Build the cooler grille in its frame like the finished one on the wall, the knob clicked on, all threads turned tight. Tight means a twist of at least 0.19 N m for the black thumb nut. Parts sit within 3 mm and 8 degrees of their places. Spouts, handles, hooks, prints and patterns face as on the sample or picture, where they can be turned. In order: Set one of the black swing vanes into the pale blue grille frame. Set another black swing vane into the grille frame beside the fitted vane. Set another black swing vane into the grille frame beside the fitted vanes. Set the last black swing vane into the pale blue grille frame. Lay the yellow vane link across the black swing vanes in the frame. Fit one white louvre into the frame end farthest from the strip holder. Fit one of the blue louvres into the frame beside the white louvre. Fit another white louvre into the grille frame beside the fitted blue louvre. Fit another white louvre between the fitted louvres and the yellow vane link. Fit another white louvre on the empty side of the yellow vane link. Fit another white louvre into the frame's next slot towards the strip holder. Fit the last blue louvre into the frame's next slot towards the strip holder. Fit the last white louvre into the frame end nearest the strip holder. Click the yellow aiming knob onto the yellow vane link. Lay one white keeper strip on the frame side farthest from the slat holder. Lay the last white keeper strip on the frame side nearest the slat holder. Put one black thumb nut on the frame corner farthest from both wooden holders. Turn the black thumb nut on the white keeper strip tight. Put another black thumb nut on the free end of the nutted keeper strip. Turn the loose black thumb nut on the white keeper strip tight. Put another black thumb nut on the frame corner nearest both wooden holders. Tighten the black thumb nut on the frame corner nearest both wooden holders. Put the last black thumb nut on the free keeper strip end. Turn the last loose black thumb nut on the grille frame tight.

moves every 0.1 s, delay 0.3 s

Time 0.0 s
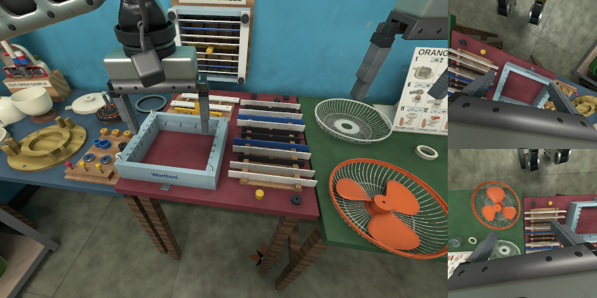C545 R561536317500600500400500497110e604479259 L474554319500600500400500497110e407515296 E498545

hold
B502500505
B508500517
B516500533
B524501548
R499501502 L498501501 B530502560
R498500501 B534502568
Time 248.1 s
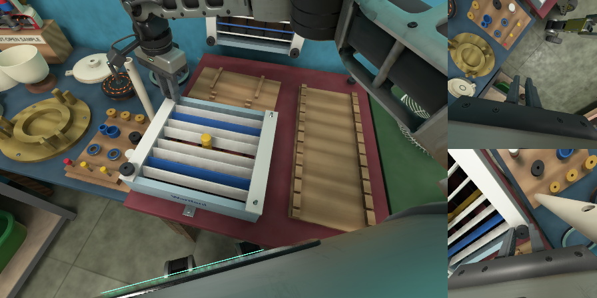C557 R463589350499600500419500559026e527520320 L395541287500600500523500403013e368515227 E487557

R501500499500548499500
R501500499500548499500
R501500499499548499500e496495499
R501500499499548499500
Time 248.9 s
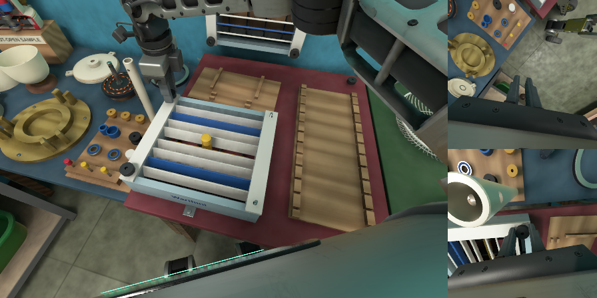C557 R463589350499600500520500598026e527518320 L395541287500600500523500403013e368515227 E487557

R501500499499545500500
R501500499499529500500
hold
hold
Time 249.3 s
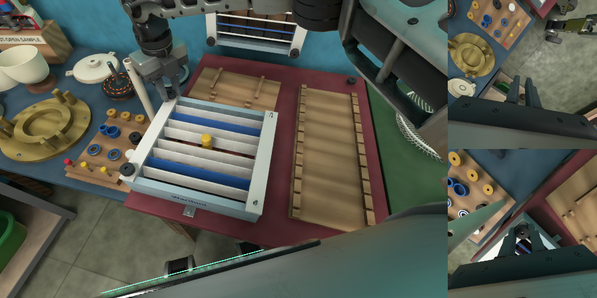C557 R463589351500600501579500562026e526517319 L395541287500600500523500403013e369515227 E487557

hold
R500500500500500500500
hold
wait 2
R500500500500500500511
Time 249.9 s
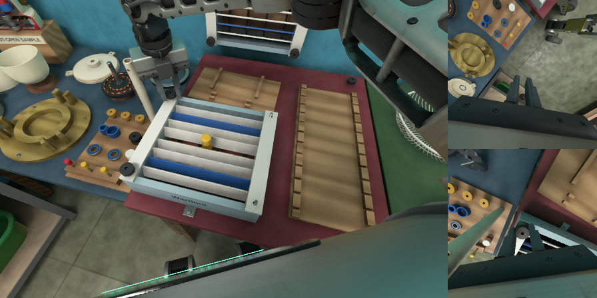C557 R463589351500600501592500540026e526517319 L395541287500600500523500403013e368515227 E487557

hold
hold
hold
R500500500499492500500
R500500499499474500500
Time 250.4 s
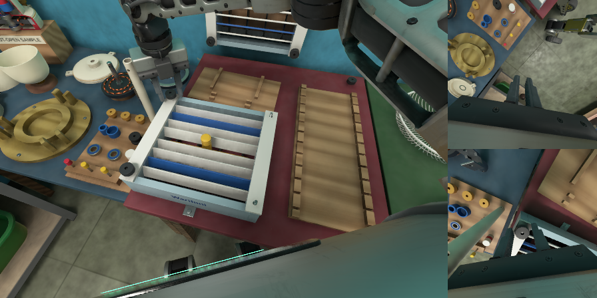C557 R463589351500600501592500540037e526517319 L395541287500600500523500403013e368515227 E487557

R500500499499460500500
R501500499500454500500
R501500500500452500500
R500500500500452501500
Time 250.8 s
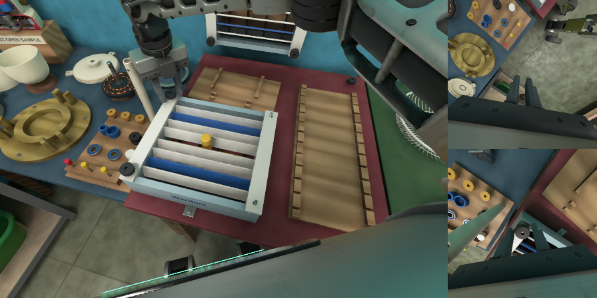C557 R463589350500600500579500561037e526517319 L395541287500600500523500403013e368515227 E487557

R499500500500452501500
R500500500500452500500
R500500500500452500500
R500500500500452500500
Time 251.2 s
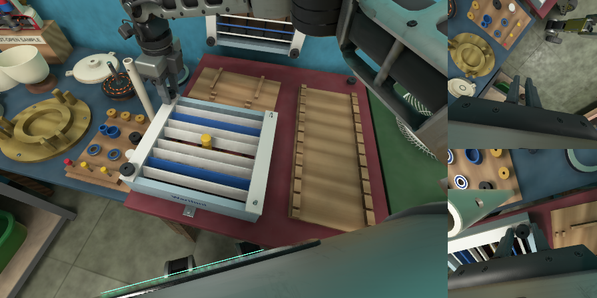C557 R463589350500600499523501597037e527519320 L395541287500600500523500403013e368515227 E487557

R500500500500453500500
R500500500500453500500
R500500500500460500463
R500500500500477500500
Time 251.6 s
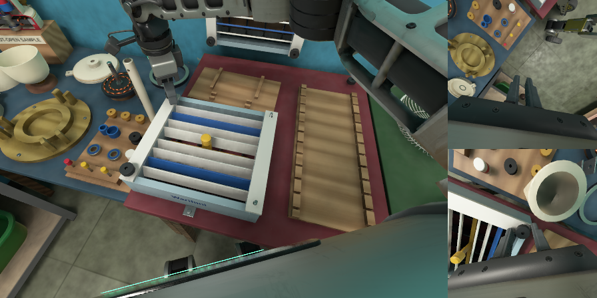C557 R463589350500600499454500589037e527521320 L395541287500600500523500403013e368515227 E487557

hold
hold
hold
hold
